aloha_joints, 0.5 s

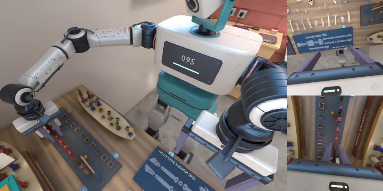R joints 91 42 -101 65 -85 81 -66, 575 -333 82, 0 0 -100, 100 -1 0, 26. L joints 106 48 -82 117 -71 103 -108, 371 190 266, 0 0 -100, 0 -100 0, 128. Torso joints 330. Base. Camera 560 134 644, -55 -42 -72, -63 78 3
[1.858, 0.844, -1.427, 2.041, -1.231, 1.796, -1.891, 1.00, 1.589, 0.726, -1.767, 1.141, -1.478, 1.408, -1.153, 0.20, 0.330, 0.000, 0.000, 0.000]

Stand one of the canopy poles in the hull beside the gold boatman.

[1.858, 0.844, -1.427, 2.041, -1.231, 1.796, -1.891, 1.00, 1.548, 0.721, -1.771, 1.129, -1.489, 1.365, -1.157, 0.00, 0.330, 0.000, 0.000, 0.000]
